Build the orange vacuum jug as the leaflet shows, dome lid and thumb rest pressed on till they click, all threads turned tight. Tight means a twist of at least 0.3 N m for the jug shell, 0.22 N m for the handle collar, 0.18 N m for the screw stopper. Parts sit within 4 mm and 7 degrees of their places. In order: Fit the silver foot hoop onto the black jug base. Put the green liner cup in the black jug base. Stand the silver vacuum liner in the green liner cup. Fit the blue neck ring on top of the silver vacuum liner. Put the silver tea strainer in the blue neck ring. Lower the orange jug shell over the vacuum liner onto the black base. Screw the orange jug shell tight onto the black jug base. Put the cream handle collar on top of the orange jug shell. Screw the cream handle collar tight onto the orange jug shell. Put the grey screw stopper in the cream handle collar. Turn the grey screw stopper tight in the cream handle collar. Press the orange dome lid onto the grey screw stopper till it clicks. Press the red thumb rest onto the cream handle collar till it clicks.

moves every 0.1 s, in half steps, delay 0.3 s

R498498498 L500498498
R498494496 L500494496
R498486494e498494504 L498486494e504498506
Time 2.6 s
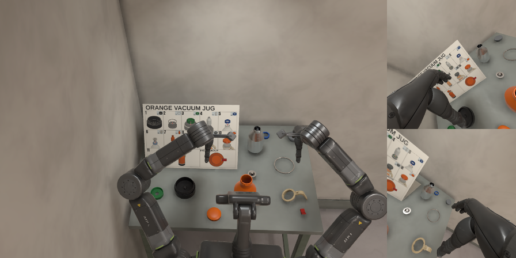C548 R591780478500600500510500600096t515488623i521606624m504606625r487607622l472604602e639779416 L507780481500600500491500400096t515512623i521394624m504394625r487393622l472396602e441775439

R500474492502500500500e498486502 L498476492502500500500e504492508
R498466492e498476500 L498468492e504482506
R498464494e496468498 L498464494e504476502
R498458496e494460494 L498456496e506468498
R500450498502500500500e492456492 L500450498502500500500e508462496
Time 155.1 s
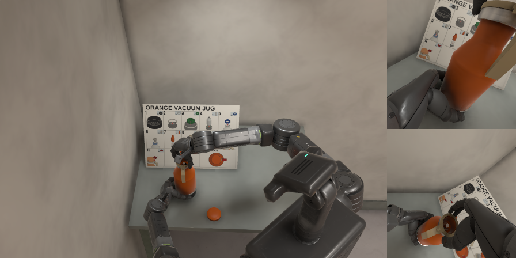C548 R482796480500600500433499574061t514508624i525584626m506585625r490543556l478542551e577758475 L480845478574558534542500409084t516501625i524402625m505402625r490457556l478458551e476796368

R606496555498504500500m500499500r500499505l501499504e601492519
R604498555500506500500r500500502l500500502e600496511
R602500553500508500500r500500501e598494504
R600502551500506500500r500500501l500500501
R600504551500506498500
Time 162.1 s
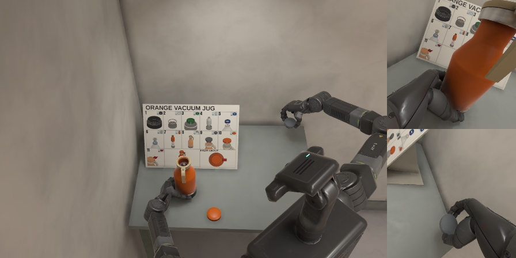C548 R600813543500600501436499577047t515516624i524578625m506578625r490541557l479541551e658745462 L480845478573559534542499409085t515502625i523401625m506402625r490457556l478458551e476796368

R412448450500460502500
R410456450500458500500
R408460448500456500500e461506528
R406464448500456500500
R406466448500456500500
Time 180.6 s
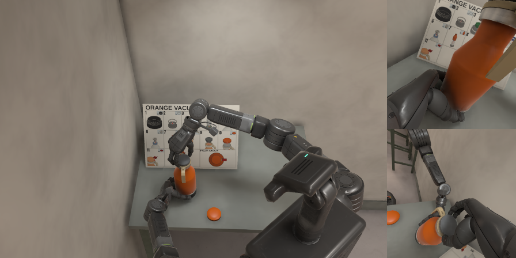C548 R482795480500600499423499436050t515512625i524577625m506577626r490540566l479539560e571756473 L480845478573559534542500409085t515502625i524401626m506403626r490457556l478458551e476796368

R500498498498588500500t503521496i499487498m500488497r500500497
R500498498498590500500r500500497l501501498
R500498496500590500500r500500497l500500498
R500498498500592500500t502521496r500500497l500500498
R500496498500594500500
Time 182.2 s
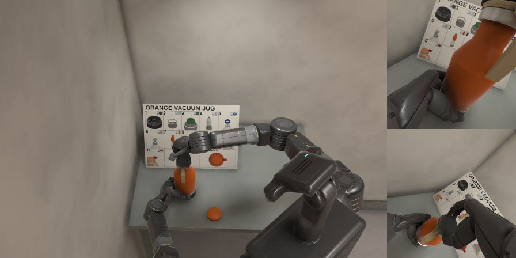C548 R482795480500600500445499584047t514514624i524576626m506576625r490542556l478541551e574756474 L480845478574559534542500409085t515502625i523402626m506403626r490457556l478458551e476796368

R500498498500504500500t500499500i500502500m500502500
R502498498500478500500t500499500i500502500m500502500
R502498498500440500500t500497500i500503500m500503500 Lt502468500i500513502m499517499
R504498498500414500500t501493500i500507500m500507500r500499504l500499501e553494520
R504498498500404500500t501495500l501498505
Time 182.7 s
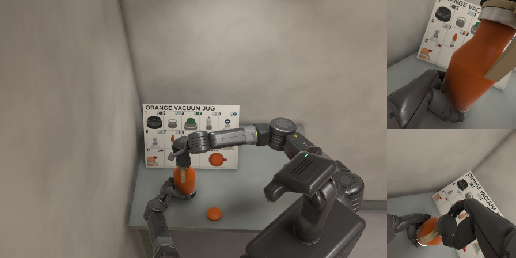C548 R482795480500600500446500584051t514512624i524578626m507578626r490541556l478541551e573756474 L480845478574558534542500409085t515502625i523402626m506403626r490457556l478458551e476796368

R502496500500404502500t501499500r500499507l500499504
R500498498498408502500i499501500l500499503
R500498498498412502500l500500502e496492502
R500496498500414500500r500500502
R500496500502412500500r500500502l501500502
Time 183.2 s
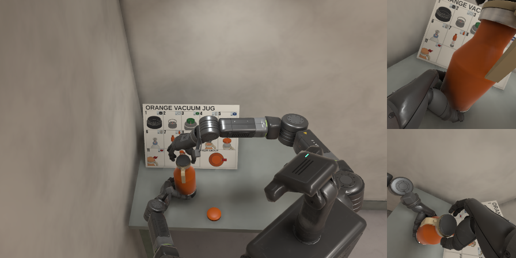C548 R482795480500600501402500521063t515507624i524585626m507585626r490540562l478540555e583755478 L480845478573559534542500409085t515502625i524402626m505403626r490457556l478458551e476796368

R500496496500408502500
R502498496498416502500l500500502
R502496496500450502500r500501501l500500502
hold
R502498498
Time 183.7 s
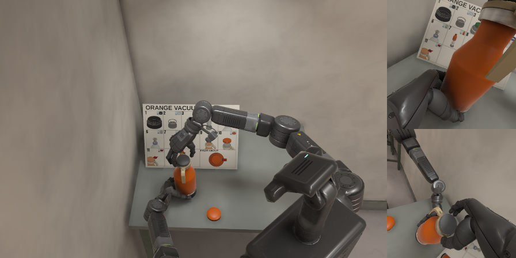C548 R482795480500600499417500444062t515508624i523585626m507585626r490540565l479540557e576755476 L480845478573558534542500409085t515502625i524402626m505403626r490457556l478458551e476796368

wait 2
Rt500502500m500499500
R500498498500502500500t500505500i500496500m500495500
R502498498500504500500t500505500
R502498498500504500500t500505500i500496500m500495500 Lt504468499
R502498498500504500500t500504500i500496500m500494500
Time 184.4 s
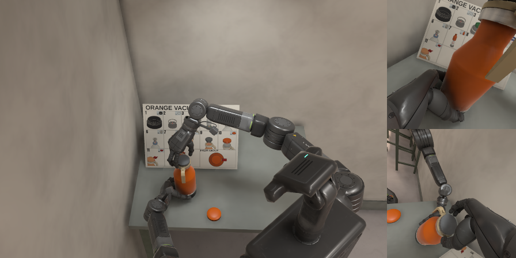C548 R482795480499600500426499433062t515508624i523585626m507585626r490541566l479540559e570754474 L480845478573558534542500409084t515502625i524403626m505403626r490457556l478458551e476796368

R500498498500508500500t500504500i500495500m500494500
R502498498500540500500t500499500i500495500m500499500
R502498498502572500500i500495500
R504498498500588500500t501507499i500498499m500496498r500500499e561494523
R502498496500590500500t502516498i500496499m500491498r500500497l500500498e543496514
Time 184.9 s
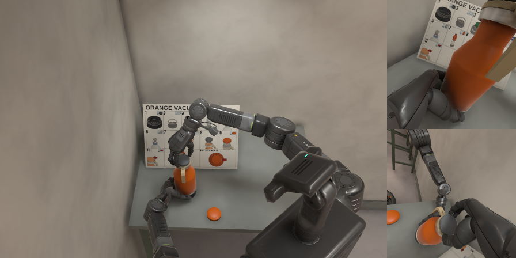C548 R482795480499600500423499436050t515514624i523579626m507578626r490541566l479540559e571754474 L480845478573559534542500409084t516502625i525403626m505403626r490457556l478458551e476796368

R500498498500590500500t502523496i499493498m499489497e524506505 Lt501469500m500517499
R498498496500588500500i499492499r500500497l501500497
R500498498500590500500t502521497i499491499m499487497r500500497
R500496498500592502500m500487497l501501498
R500496498500594502500r499500497l500500498
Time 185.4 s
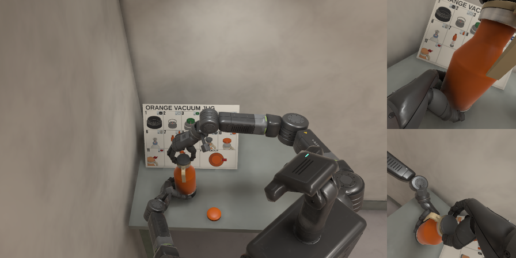C548 R482795480500600501400500505047t515515624i524577625m507578625r490541564l478540558e584755478 L480845478573559534542500409084t517502625i524402626m505403626r490457556l478458551e476796368

R500498498500592500500l500500498
R500496498500564500500r500500497l500500498
R500496498502528500500
Rr500501497l500501498
Lt501468499i498512501
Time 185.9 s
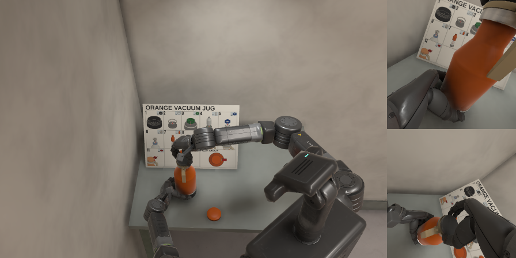C548 R482795480500600500435500576047t515515624i524576625m506578626r490540560l479540555e576756475 L480845478574559534542500409085t516502625i525402626m506403626r490457556l478458551e476796368

R502496500500500500500
Rr500501499l500501499
Rt501513498i499495499m500492498
R500498498500502500500t500502500i500499500m500499500r500500501l500500501
R500498498500504500500t500499500i500501500m500501500r500499501l500499501
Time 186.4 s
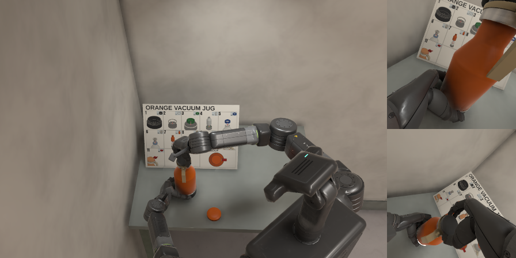C548 R482795480500600500445500584047t515515624i524576625m506578626r490541557l478541552e574756474 L480845478574559534542500409084t516502625i524402626m505402626r490457556l478458551e476796368

R502496498500504500500t500499500i500502500m500502500
R502498498500488500500t500498500i500502500m500502500
R502498498500452500500t500498500i500503500m500502500
R502498498500420500500t500494500i500507500m500506500r500500502l501500502e551496520
R504496500500406500500t500495500m500505500r500500504l501499504
